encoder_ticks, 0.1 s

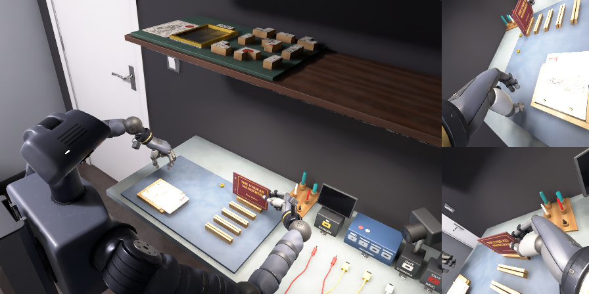R joints 45 31 -31 60 115 -52 4, 680 -159 112, -9 96 -26, 100 10 0, 0, tips 14 41 124, 23 54 125, 6 54 125, -9 40 59, -21 40 53. L joints 58 67 -58 108 81 -58 -3, 526 273 101, 0 0 -100, -77 64 0, 32, tips 15 -23 125, 24 -70 125, 6 -70 125, -10 -40 67, -21 -39 59. Torso joints 658. Base. Camera -145 -678 1002, 60 56 -57, 69 -72 3
2558,2403,1690,2733,3362,1457,2099,0,14,41,124,23,54,125,6,54,125,-9,40,59,-21,40,53,2707,2815,1387,3282,2972,1386,2011,32,15,-23,125,24,-70,125,6,-70,125,-10,-40,67,-21,-39,59,658,0,0,2048

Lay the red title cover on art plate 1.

2592,2456,1628,2831,3331,1493,2260,0,17,60,116,21,44,121,6,44,121,-9,41,57,-21,40,52,2706,2815,1386,3282,2972,1386,2011,32,15,-23,125,24,-70,125,6,-71,125,-10,-40,67,-22,-39,59,658,0,0,2048
